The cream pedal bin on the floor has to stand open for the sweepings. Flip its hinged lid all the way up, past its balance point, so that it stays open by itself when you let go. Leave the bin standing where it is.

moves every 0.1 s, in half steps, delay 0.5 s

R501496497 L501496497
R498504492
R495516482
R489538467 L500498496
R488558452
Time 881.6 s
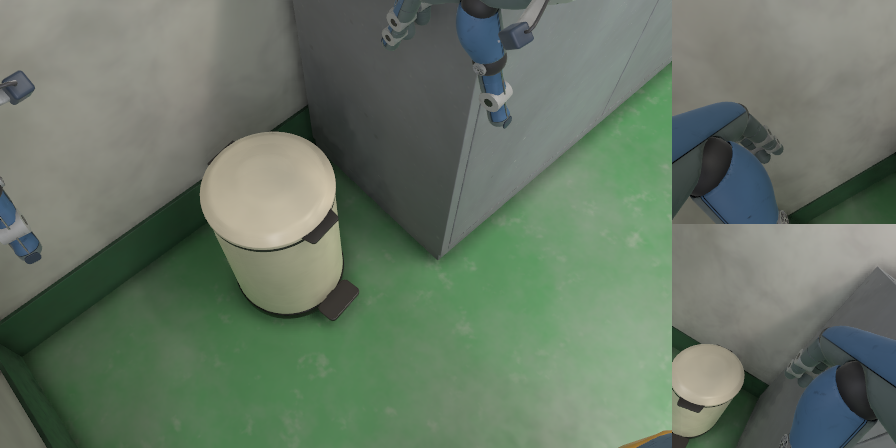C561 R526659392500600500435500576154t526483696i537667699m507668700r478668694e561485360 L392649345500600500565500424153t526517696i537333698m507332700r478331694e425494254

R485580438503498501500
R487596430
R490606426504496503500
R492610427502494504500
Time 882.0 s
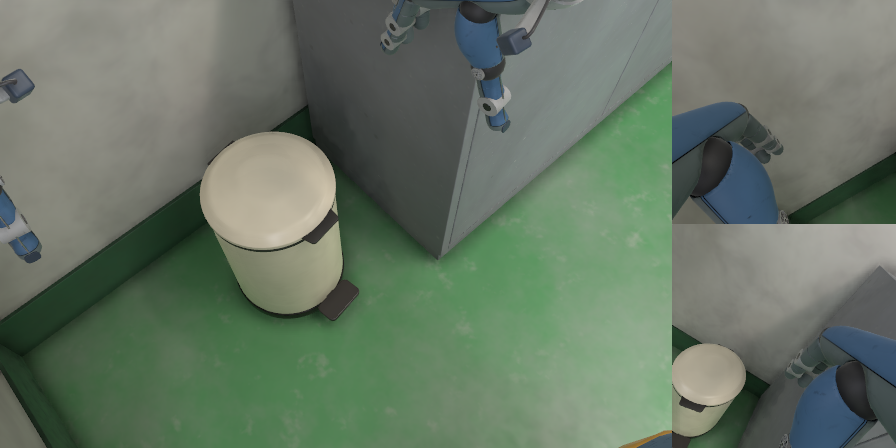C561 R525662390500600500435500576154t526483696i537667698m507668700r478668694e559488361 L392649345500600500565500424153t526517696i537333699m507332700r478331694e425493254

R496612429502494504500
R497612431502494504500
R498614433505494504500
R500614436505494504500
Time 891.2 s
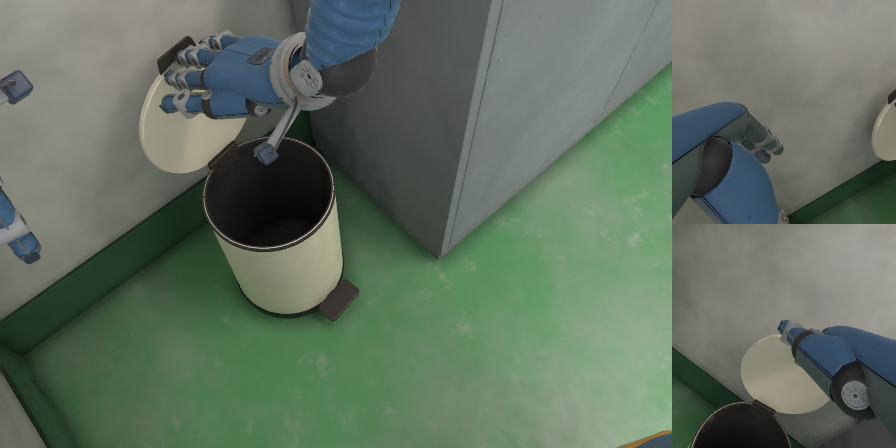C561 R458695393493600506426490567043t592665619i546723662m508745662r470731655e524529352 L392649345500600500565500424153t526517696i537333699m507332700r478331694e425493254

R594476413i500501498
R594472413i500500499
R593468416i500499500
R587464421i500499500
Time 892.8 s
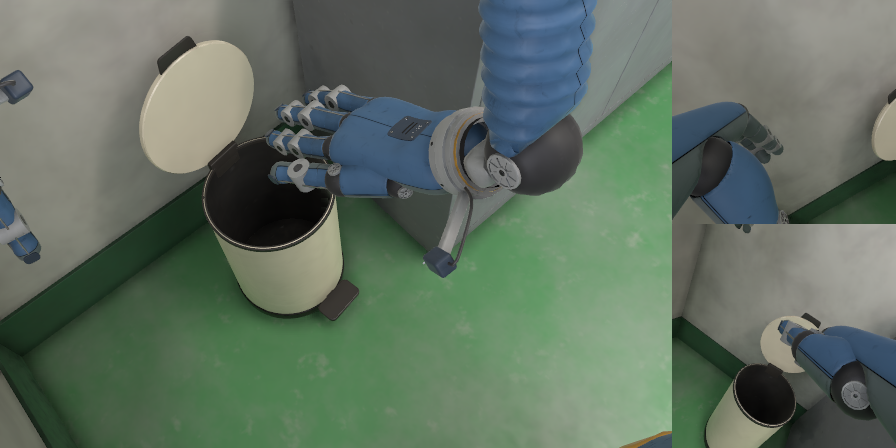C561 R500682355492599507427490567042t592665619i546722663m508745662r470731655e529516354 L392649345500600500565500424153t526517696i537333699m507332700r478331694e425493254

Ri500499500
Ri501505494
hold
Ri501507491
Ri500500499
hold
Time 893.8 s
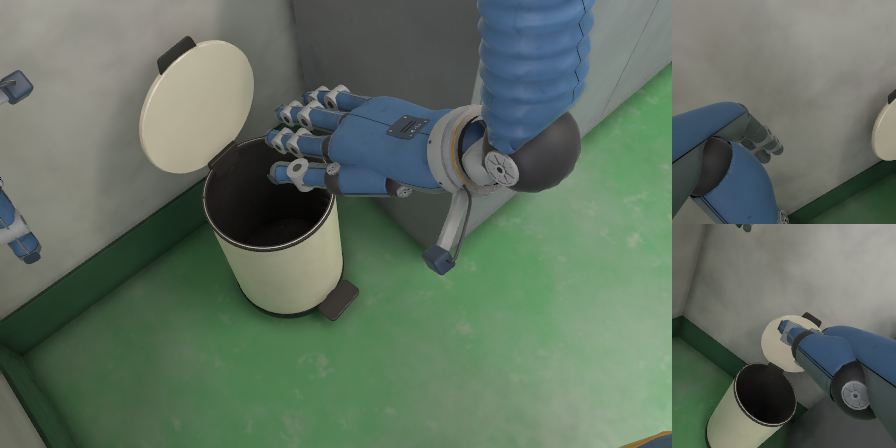C561 R500682355493600506426490567044t592665619i546725659m508745662r470731655e529515353 L392649345500600500565500424153t526517696i537333699m507332700r478331694e425493254

hold
hold
hold
hold
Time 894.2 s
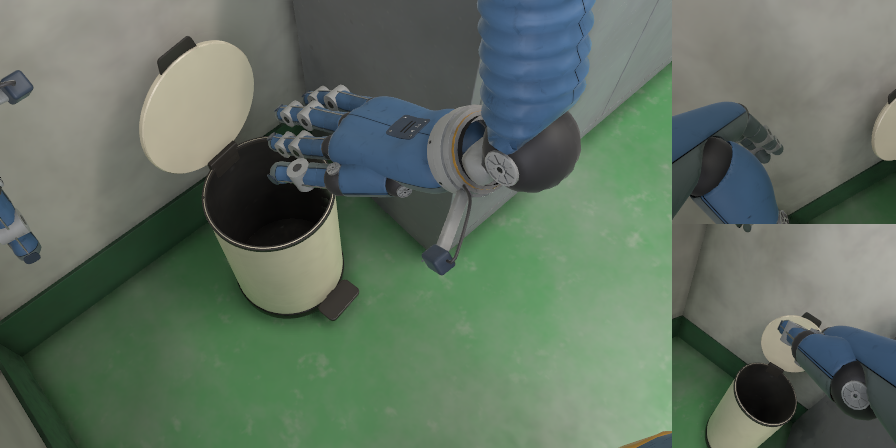C561 R500682355493600506426490567041t592665619i546720665m508745662r470731655e529515353 L392649345500600500565500424153t526517696i537333698m507332700r478331694e425493254

done
